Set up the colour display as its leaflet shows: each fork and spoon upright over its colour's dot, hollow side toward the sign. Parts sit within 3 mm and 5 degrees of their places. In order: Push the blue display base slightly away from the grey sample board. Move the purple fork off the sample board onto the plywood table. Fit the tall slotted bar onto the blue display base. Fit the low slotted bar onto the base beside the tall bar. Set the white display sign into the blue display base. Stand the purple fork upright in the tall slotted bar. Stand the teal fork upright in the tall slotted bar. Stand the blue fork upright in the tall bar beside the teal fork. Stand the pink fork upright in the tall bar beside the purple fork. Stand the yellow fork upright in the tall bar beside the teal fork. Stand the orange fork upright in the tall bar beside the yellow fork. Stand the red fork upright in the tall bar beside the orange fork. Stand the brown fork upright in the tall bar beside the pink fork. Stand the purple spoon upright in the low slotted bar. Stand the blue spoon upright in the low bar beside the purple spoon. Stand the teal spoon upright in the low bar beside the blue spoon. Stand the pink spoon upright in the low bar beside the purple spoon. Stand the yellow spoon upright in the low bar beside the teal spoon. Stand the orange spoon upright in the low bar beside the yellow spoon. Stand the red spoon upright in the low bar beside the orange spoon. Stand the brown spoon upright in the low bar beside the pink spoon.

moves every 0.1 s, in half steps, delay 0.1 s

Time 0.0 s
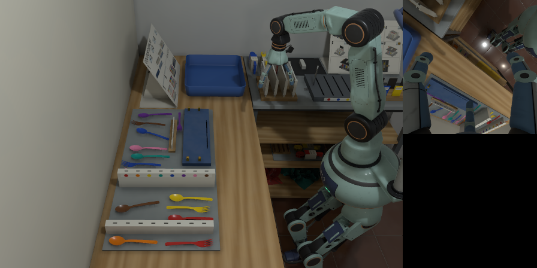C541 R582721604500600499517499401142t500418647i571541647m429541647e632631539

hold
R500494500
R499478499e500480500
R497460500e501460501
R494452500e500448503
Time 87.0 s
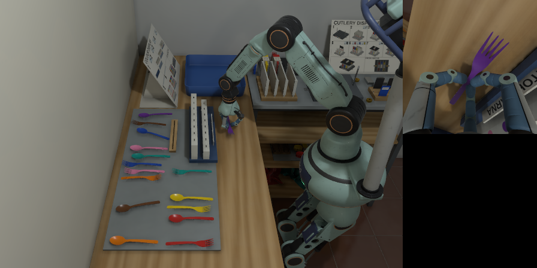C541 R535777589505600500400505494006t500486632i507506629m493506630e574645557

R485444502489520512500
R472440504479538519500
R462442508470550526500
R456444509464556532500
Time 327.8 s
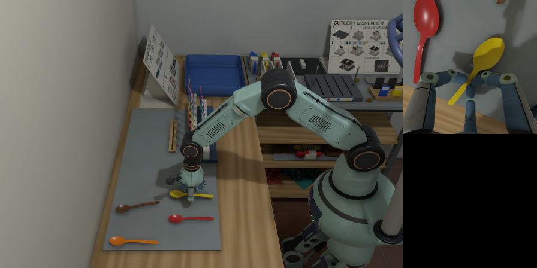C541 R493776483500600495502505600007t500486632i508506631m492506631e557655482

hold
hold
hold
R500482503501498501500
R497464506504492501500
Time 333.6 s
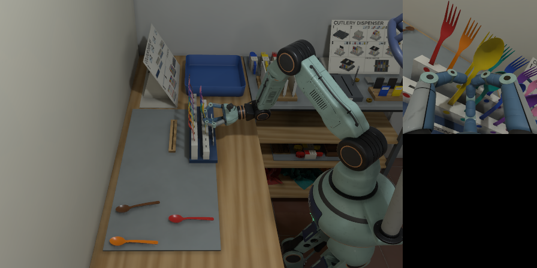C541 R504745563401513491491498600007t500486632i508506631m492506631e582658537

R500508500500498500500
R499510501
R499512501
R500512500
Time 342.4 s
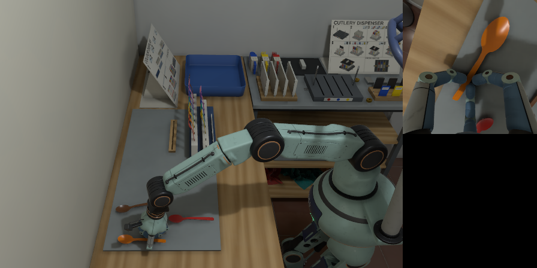C541 R459780436482598498502502600011t500485632i511507631m490507630e546681457

R531504507500502486500t500501500i501499501m499499501
R528504505501502484500
R524504503501500484500i501500501
R519506504500500486500
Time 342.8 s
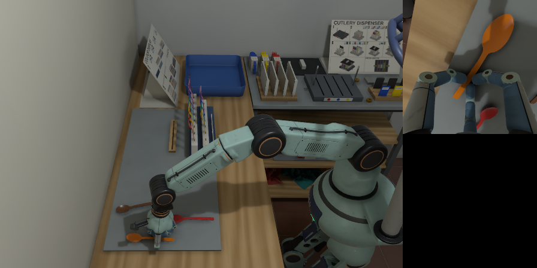C541 R466781438491600499503502600012t500485632i511507631m489508631e547679457

R511504502t500501500i501500501m499500500
hold
Rt500499500i503501501m497501501
Rt500496500i506502501m494502501
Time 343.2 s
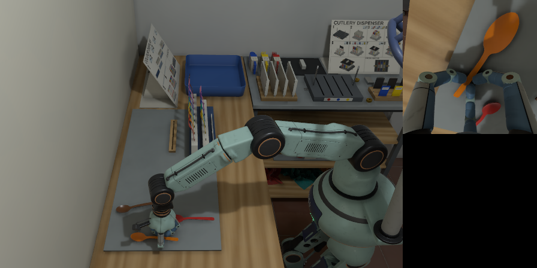C541 R469781438498600498503502600013t500484632i511507631m489508631e546680458

Rt500494501i507503501m493503501
Rm494502501
Rt500497500m495502501
Rt500498500
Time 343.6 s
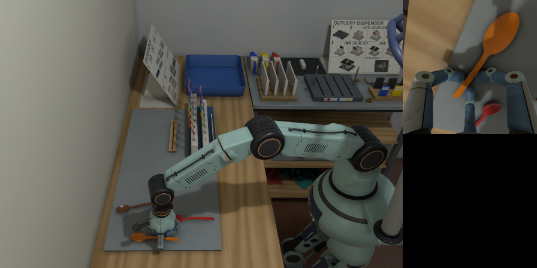C541 R469781438498600498503502600023t500480633i517510632m484510632e546680458

Rt500499500m497501501
hold
R497496500
R496490502
R490482502499500499500m501500500
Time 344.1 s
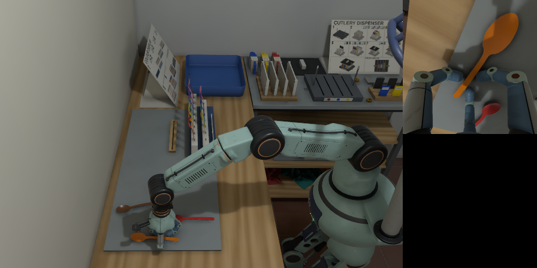C541 R469781438498600498503502600028t500478633i519511633m480511633e546680458

R483478501497500497500
R477480501496500499500
R477484501496500499500
R480488501
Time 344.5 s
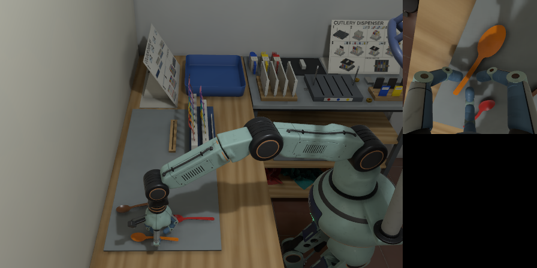C541 R466777438499600497503503600028t500478633i519511633m480511633e545683458

R483494501499500499500
hold
R497500500
hold
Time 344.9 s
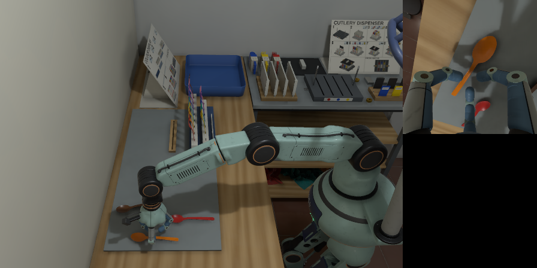C541 R462775438500600495504505600028t500478633i519511633m481511633e544688459

hold
hold
R499512501
R499522501500502500500
R499524501
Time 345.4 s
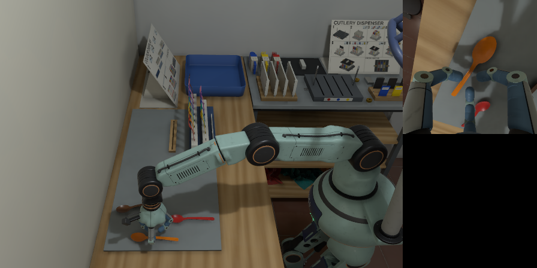C541 R462775438500600495504505600028t500478633i519511633m481511633e544689459

R500518500
R500514500
R500510500t500505500i496498500m505497500
R500508500
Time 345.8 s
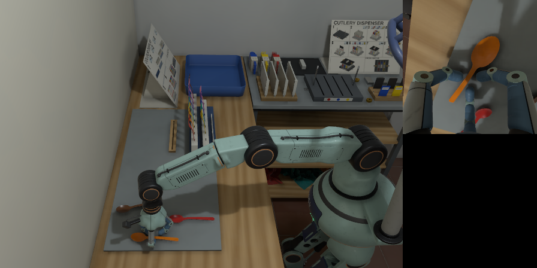C541 R462779439500600495504505600028t500478633i519511633m481511633e543691459

R500506500t500505500i496498500
Rt500504500i496497500m505497500
Rt500504500i496497500m505497500
Rt500504500i496497500
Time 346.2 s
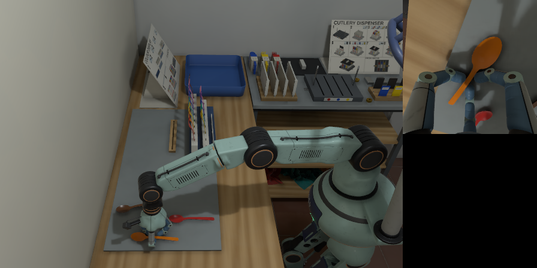C541 R462781439500600495504505600017t500483633i515508633m486508633e543692459

Rt500499500i495498500m505497500
Rt500501499i498499499m502499499
Rt500503497i497498497m504497497
Rt500507496i496497495m505497495
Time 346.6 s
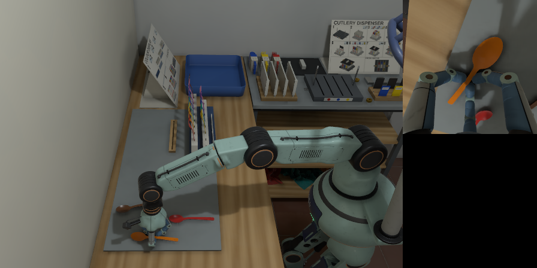C541 R462781439500600495504505600011t500484633i510506633m490506633e543692459

Ri496497496m504497496
Ri496496497m504496497
Ri497496498m502496498
R500496500i498496499
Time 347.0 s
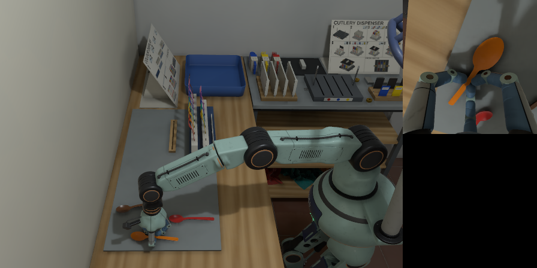C541 R462781439500600495504505600007t500486632i509506630m492506631e543692459

R500492500m502496498
R500484500
R500478500
R500476500
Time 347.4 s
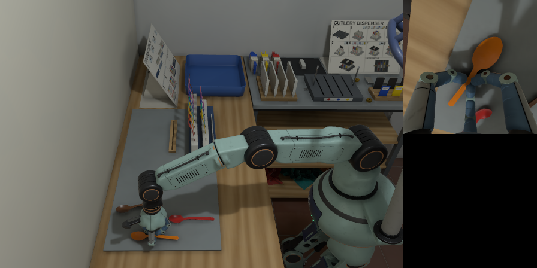C541 R462779439500600495504505600007t500486632i508506631m492506631e543691459

R500478500m501495499
R500486500
hold
Ri496497497m504497497
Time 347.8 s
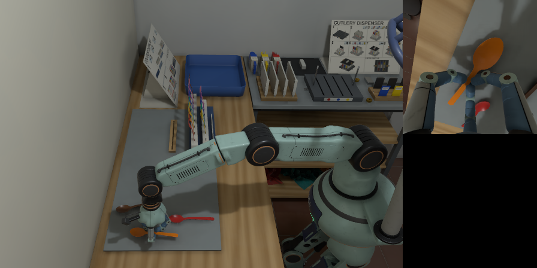C541 R462775439500600495504505600007t500486632i508506631m492506631e544688459

hold
R501498501
R501482501
R504466507496498499500
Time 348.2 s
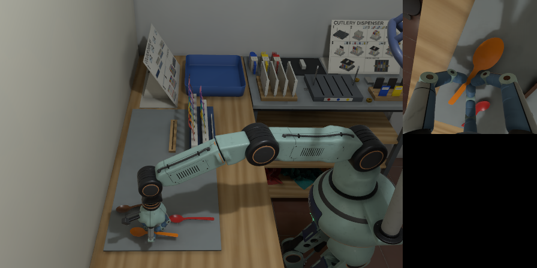C541 R462775439500600495504505600006t500486632i507506631m493506631e544688459

R512460525487490496500
R522460550477482492500
R534458578464472494500
R547458596452466499500
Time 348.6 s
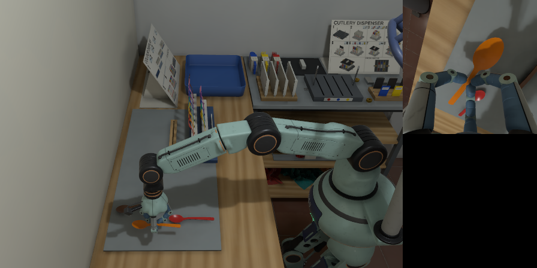C541 R465767444503599486498514599006t500486632i507506631m493506631e545680465

R553456604447468510500
R555458606447472522500
R556458607452476531500
R555462609457484540500
